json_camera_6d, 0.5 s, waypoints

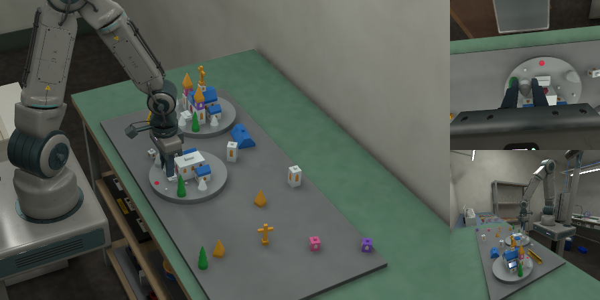R -151 49 1784, 1 80 60, -44 -54 72, 24. Base. Camera 2052, 0 -79 -61
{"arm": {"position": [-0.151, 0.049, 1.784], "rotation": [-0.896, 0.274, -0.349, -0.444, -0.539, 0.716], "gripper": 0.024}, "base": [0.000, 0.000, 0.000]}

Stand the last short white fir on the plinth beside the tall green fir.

{"arm": {"position": [-0.158, 0.083, 1.806], "rotation": [-0.892, 0.282, -0.352, -0.451, -0.544, 0.708], "gripper": 0.000}, "base": [0.000, 0.000, 0.001]}
